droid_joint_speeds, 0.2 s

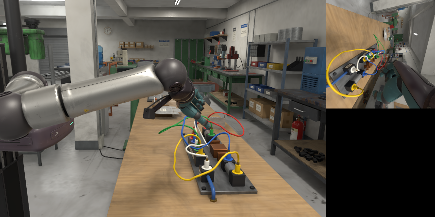R joints 66 91 104 82 -50 66 -111, 627 -78 241, 67 22 -71, -29 96 3, 28, tips 15 17 124, 15 77 125, 7 44 74, -10 40 66, -22 39 60. Torso joints 770. Base. Camera 540 -811 450, -4 97 -22, 100 4 1

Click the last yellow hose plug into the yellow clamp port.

[0.08, -0.19, 0.11, 0.08, 0.14, 0.14, 0.19, 0.70, 0.000, 0.000, 0.000, 0.000, 0.000, 0.000, 0.000, 0.000, 0.000, 0.000, 0.000, 0.000, 0.000, 0.000, 0.000, -0.001, 0.000, 0.000, 0.00]
